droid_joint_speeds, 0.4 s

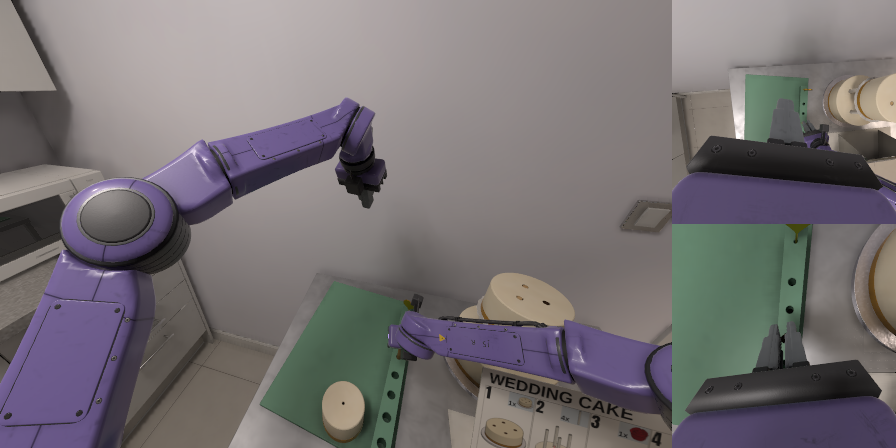R joints 107 13 51 92 58 53 69, 585 -20 103, 49 8 -87, 16 -99 0, 11. L joints 135 17 58 60 98 85 -2, 668 118 476, 49 -11 -87, -21 -98 0, 0. Torso joints 760. Base. Camera 136 28 721, 82 27 -50, 31 -95 0

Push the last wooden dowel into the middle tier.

[0.24, 0.11, 0.09, 0.12, 0.21, 0.13, -0.22, 1.00, 0.00, 0.00, 0.00, 0.01, 0.00, 0.00, 0.00, 1.00, 0.000, 0.000, 0.000, 0.000]
